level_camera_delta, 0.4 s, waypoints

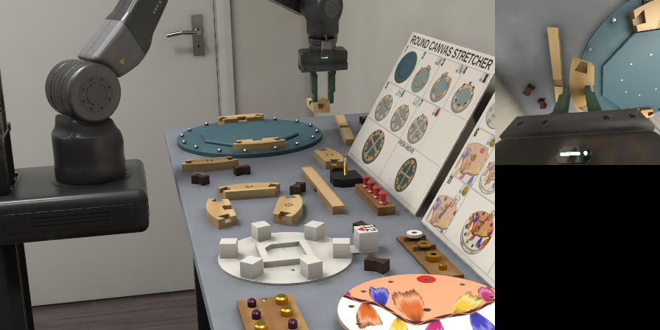R 164 395 1960, -1 99 10, -99 0 -11, 28. Base. Camera 488, -1 27 96, 100 5 0

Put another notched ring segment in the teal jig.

R452512522500500500472 B500500500
